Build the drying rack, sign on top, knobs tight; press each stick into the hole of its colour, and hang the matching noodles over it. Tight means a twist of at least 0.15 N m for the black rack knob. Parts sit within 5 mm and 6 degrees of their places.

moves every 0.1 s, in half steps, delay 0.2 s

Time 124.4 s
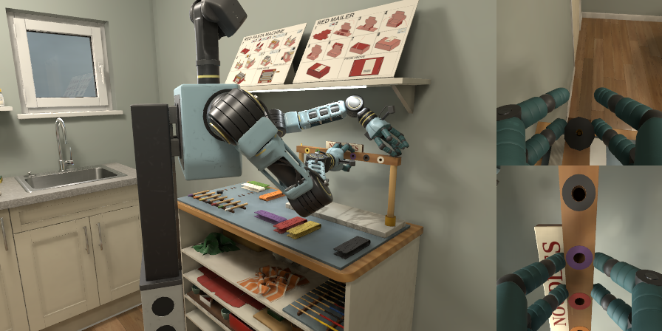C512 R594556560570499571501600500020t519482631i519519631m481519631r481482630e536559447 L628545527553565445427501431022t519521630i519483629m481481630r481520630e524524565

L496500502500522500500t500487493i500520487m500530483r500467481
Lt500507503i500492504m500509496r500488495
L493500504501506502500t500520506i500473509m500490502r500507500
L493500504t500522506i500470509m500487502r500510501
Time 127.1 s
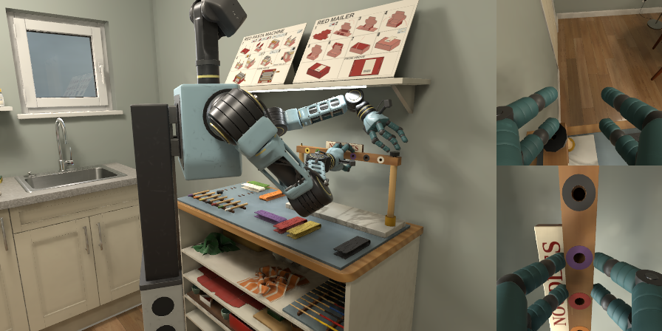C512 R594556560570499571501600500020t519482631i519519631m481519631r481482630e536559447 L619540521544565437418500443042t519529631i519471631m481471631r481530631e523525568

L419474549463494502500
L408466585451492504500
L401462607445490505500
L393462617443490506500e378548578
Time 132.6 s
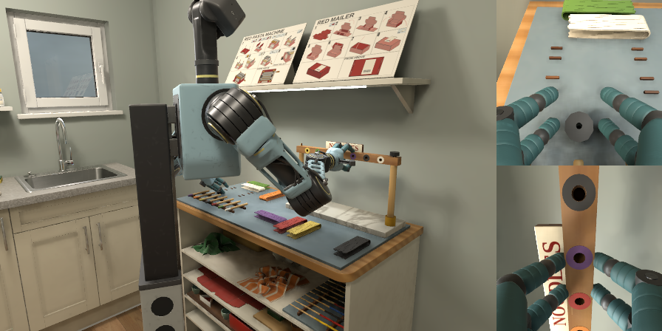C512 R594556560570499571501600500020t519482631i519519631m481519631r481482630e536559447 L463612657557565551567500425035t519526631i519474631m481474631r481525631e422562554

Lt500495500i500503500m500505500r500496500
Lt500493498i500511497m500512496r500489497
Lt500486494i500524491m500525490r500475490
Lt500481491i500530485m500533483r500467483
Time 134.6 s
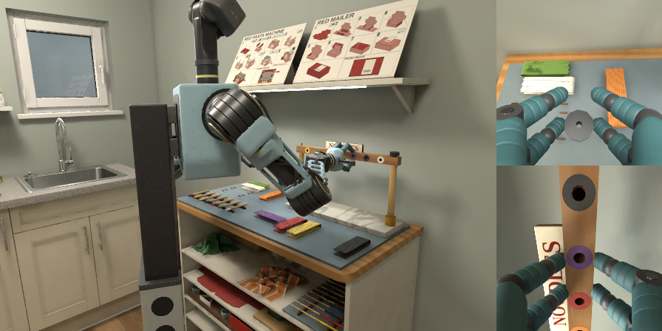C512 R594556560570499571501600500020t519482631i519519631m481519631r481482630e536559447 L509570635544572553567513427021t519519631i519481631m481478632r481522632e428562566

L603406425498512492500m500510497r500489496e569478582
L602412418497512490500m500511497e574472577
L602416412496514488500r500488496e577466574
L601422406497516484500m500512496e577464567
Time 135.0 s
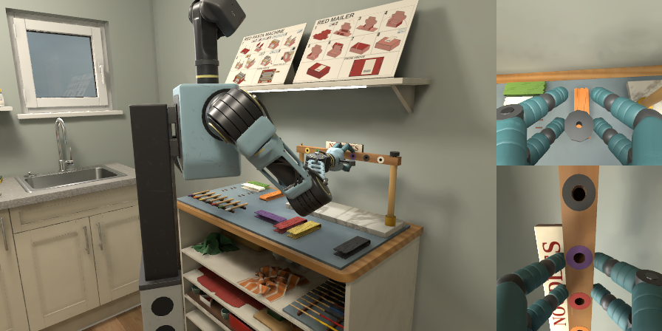C512 R594556560570499571501600500020t519482631i519519631m481519631r481482630e536559447 L527554622549571551564511424021t519519631i519481631m481479632r481521632e439558581

L595430404496516482500r500487496e577462558
L587448415497514484500m500513496
L576464433496514487500
L557486463497510490500m500513496r500486495
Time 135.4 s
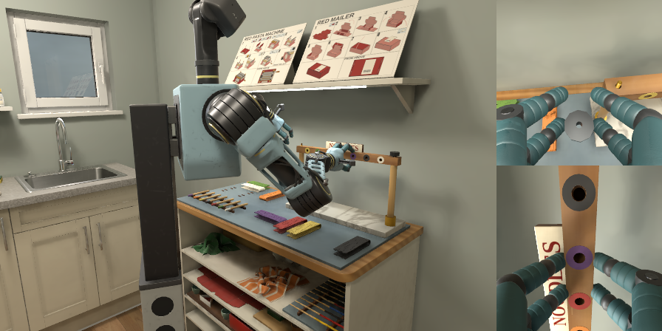C512 R594556560570499571501600500020t519482631i519519631m481519631r481482630e536559447 L544541607559567546559504419021t519519631i519481631m481479632r481521632e453551592

L539502485
L522508496498504496500m500514495r500485495
hold
Lm500515495r500485495
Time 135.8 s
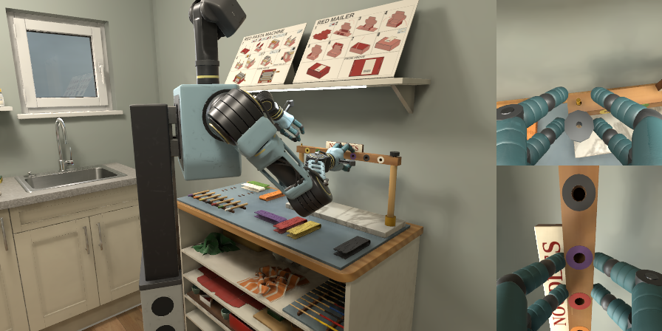C512 R594556560570499571501600500020t519482631i519519631m481519631r481482630e536559447 L553540602563565543555501417021t519519631i519481631m481479632r481521631e458550594

Lr500484494
Lm500515495
L501500502m500516495r500483494
L512500510
L520500519497498499500
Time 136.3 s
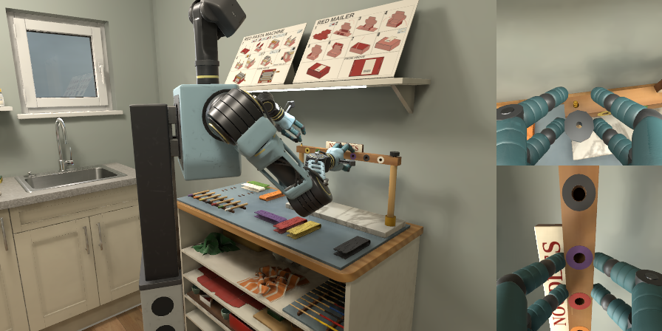C512 R594556560570499571501600500020t519482631i519519631m481519631r481482630e536559447 L553540602564565542555500416021t519519631i519481631m481479631r481521631e458550594

L528500524r500482494
L529502523497498499500m500517494
L522502518
L515502513499500498500m500518494
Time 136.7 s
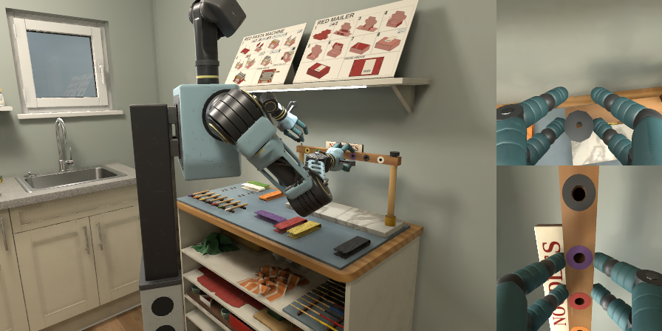C512 R594556560570499571501600500020t519482631i519519631m481519631r481482630e536559447 L557541606563565542556499417021t519519631i519481631m481479631r481521631e461549595

Lr500481493
L503500501
Lm500519493r500480493
hold
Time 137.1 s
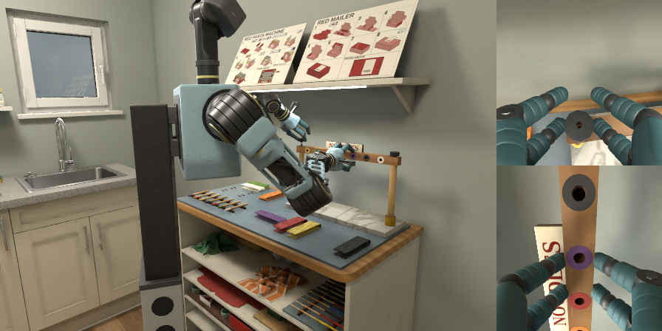C512 R594556560570499571501600500020t519482631i519519631m481519631r481482630e536559447 L559541608564565541556498417021t519519631i519481631m481479631r481521631e462549595

hold
Lm500520493r500479493
hold
Lr500479492
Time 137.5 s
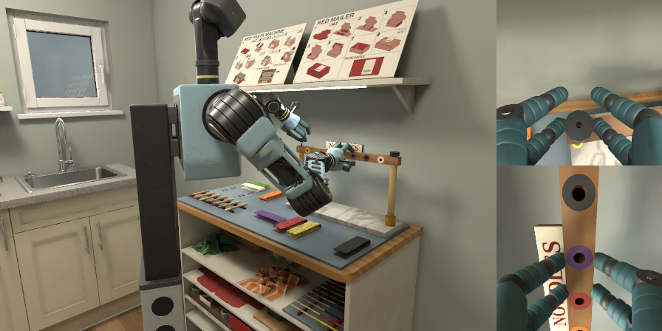C512 R594556560570499571501600500020t519482631i519519631m481519631r481482630e536559447 L559541608564565541556498417021t519519631i519481631m481479631r481521631e462549595

Lm500521493
Lr500478492
hold
Lm500521492r500478491
Lm500522492
Lr500477491
L500500496
hold
L500504496501500502500m500523491r500476490
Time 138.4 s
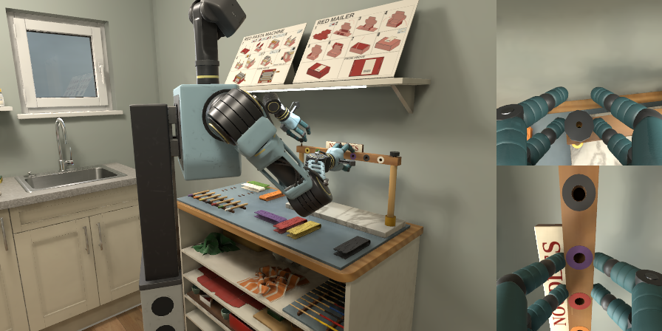C512 R594556560570499571501600500020t519482631i519519631m481519631r481482630e536559447 L559541608564565541556498417021t519519631i519481631m481479632r481521632e462549595

L499506498
L499510498
L499510498e493498499
Lm500524490
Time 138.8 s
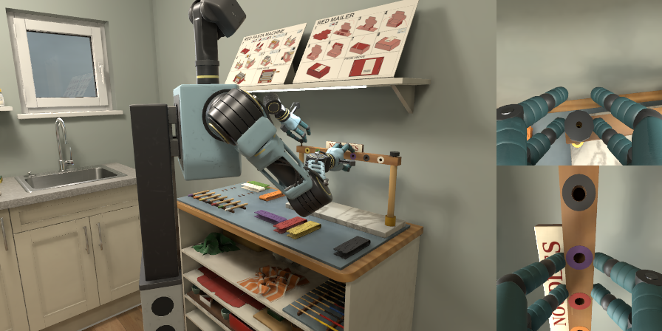C512 R594556560570499571501600500020t519482631i519519631m481519631r481482630e536559447 L559542608563565542556499417021t519519631i519481631m481479632r481521632e462549594

Lr500475489
hold
Lm500524490
L499500498
Lm500525489r500474488
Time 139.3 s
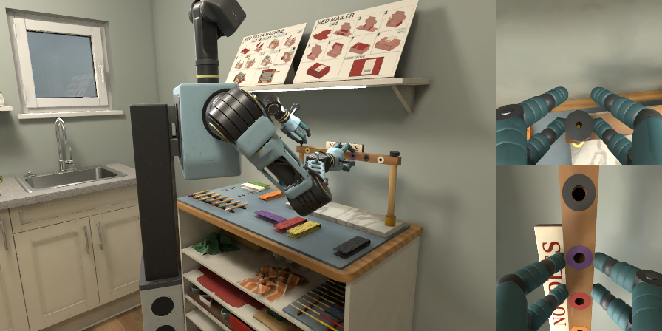C512 R594556560570499571501600500020t519482631i519519631m481519631r481482630e536559447 L559543608563565542556499417021t519519631i519481631m481479631r481521632e461549594

L501504497501500502500
L501508497500504504500
L502508499500518504500
L499504498499538503500m500526489r500473488
L499502498500568500500
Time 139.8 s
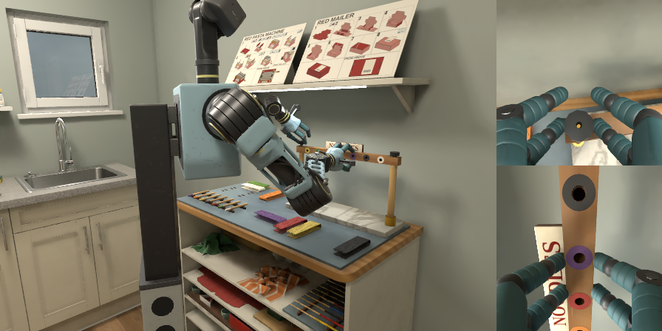C512 R594556560570499571501600500020t519482631i519519631m481519631r481482630e536559447 L560544608563566540553500415021t519519631i519481631m481479631r481520631e461549594

L499502498500596500500
L499502498500618500500
L502502499499628498500r500473487e520472522
L502500499498630496500m500527488
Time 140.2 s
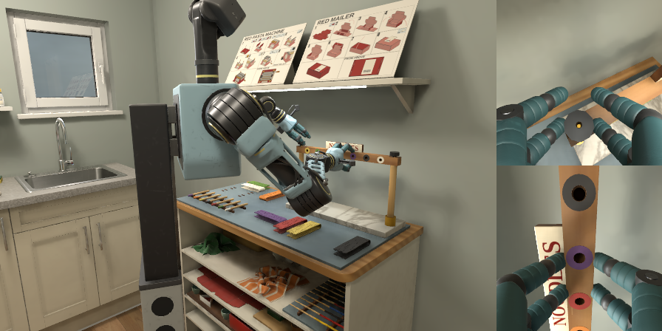C512 R594556560570499571501600500020t519482631i519519631m481519631r481482630e536559447 L560545606574568504505500400022t519519631i519481631m481480631r481520631e455548595

L502500499498624496500
L499500498498602496500r500472487
L499500498499578498500m500527488
L498500496500546500500
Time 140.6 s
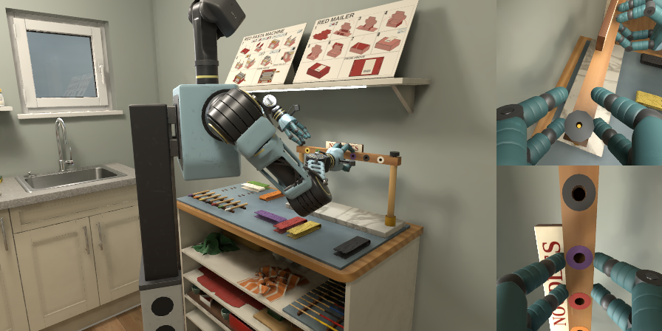C512 R594556560570499571501600500020t519482631i519519631m481519631r481482630e536559447 L560545606558566453437500422022t519519631i519481631m481480631r481520631e466540600

Lm500528488
Lr500471487
L499500498500502500500
L499500498r500471486
